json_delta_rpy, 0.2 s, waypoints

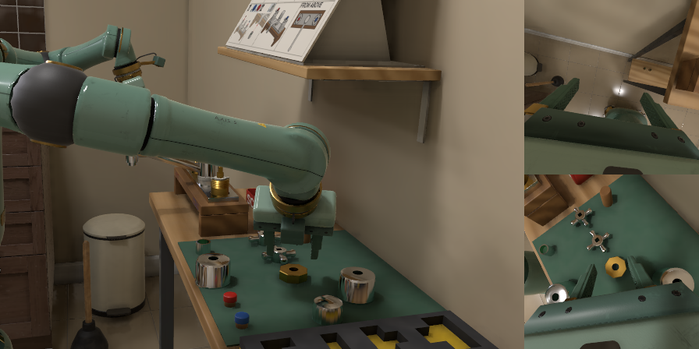R 607 -401 51, 22 54 -81, 92 -39 -1, 56. L 473 308 120, 34 0 -94, 0 -100 0, 110. Base. Camera 298 -1183 385, 30 92 -25, 95 -30 4

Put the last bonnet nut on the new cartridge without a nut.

{"right": {"position": {"x": 2.6, "y": 0.3, "z": -20.0}, "rotation": {"roll": -0.2, "pitch": 0.2, "yaw": -0.8}}, "left": {"position": {"x": 0.0, "y": 0.1, "z": 0.1}, "rotation": {"roll": 0.0, "pitch": -0.3, "yaw": 0.1}}, "base": {"forward": 0.0, "left": -0.3, "turn_left": 0.0}}
